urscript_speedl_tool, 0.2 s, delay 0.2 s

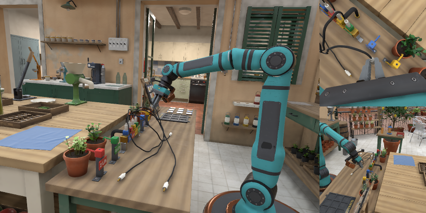R -26 225 1116, -41 90 -16, -63 -16 76, 12. Camera 382, 1 20 98, 100 -6 0

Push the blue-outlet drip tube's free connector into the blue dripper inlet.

speedl(in_tool([0.045, 0.004, 0.059, 0.02, 0.45, 0.35]), a=5)
rq_move(255)
